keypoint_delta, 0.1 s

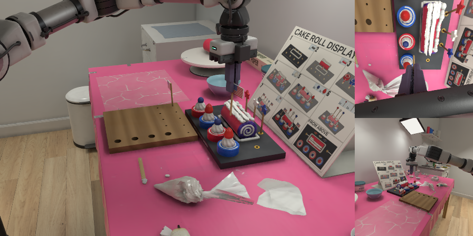R 135 339 828, 2 100 -4, 88 1 48, 3. Base. Camera 1280, -1 46 89, 100 1 0

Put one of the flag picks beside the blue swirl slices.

R549513478504500501499500491 B500500500
